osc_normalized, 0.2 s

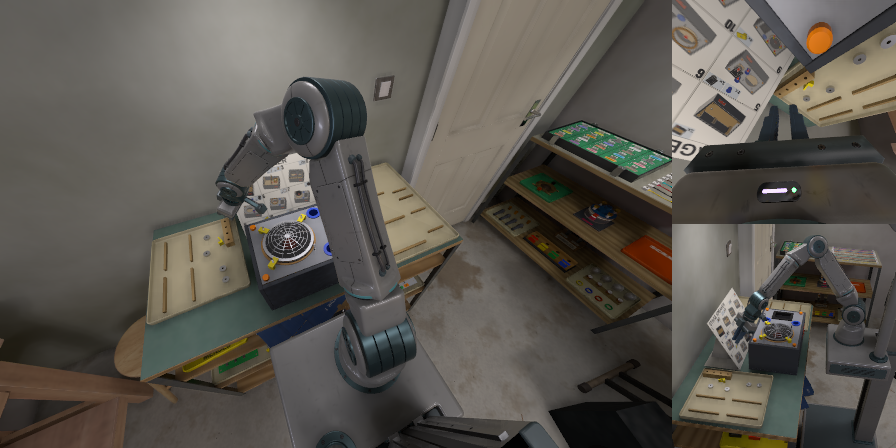R 613 215 1040, 45 23 -86, -72 66 -20, 15. Base. Camera -7 118 1599, 58 -27 -77, -42 -91 0

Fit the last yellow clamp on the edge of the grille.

[0.121, 0.171, -0.145, -0.040, 0.162, -0.159, 0.72, 0.000, 0.000, 0.000]
